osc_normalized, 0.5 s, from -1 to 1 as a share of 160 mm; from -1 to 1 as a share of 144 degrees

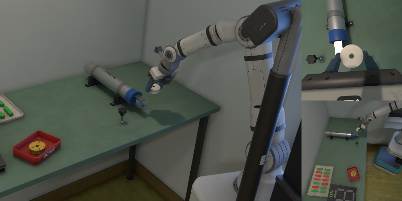R 588 221 130, 43 15 -89, 33 -94 0, 57. Camera -828 774 900, 82 -32 -48, -31 -95 10

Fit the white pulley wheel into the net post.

[-0.325, 0.112, -0.267, 0.001, 0.003, 0.012, 0.15]
